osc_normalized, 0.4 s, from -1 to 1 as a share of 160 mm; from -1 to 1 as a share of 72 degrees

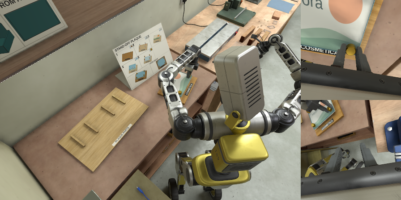R 501 -229 209, 10 58 -81, 68 -64 -37, 43. L 552 61 61, 0 0 -100, 84 -54 0, 24. Base. Camera -334 401 1030, 58 -5 -81, -8 -100 0

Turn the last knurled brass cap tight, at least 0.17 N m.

[0.000, 0.000, 0.000, 0.000, 0.000, 0.000, 0.22, 0.002, -0.001, -0.001, 0.001, -0.001, -0.665, 0.60, 0.000, 0.000, 0.000]
